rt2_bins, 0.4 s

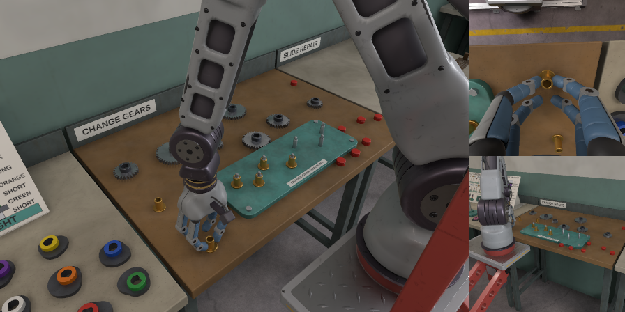R 567 224 24, 0 0 -100, -1 100 0, 14, tips 18 -14 148, 18 16 148, -18 14 146, -18 -14 147. Base. Camera 169 477 608, 60 -50 -62, -64 -76 0

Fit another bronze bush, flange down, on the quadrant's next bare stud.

0 128 127 132 128 128 128 255 128 132 126 128 122 125 128 125 126 128 132 126 128 128 128
